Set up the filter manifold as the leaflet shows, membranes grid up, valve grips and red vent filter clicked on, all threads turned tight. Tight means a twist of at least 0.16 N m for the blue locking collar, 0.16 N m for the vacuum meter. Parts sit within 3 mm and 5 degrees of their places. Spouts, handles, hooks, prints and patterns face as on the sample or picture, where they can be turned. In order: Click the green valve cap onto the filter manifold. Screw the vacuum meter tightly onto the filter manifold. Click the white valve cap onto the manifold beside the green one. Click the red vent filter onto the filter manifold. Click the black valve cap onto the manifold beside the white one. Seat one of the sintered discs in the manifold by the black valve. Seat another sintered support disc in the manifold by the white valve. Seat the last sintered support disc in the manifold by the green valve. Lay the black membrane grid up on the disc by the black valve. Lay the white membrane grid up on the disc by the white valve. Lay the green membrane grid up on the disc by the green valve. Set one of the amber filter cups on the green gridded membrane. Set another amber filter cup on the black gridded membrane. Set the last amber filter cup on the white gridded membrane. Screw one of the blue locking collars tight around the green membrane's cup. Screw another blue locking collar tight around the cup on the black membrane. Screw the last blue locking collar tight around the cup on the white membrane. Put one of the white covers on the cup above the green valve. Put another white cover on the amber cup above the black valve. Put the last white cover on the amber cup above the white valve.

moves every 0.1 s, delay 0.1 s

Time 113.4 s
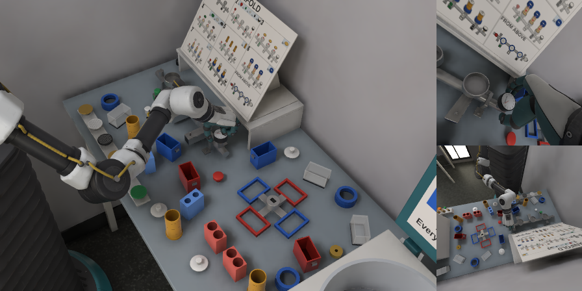C548 R503774509500600499583501556048t515515624i524579625m506578625r490541565l478539559e436729430

R500497500501459501500r500499501
R500498500501462501500
R499498501501463501500
R499498500500463501500
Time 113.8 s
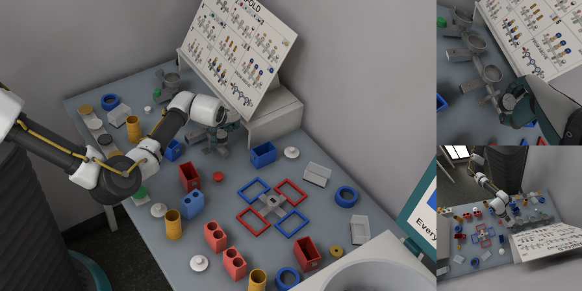C548 R503774509500600499537501593048t515515624i524578625m506578625r490540566l478539559e444720425

R500497500500463500500
R499497501501466500500
R498498501501473500500
R497498500500482500500
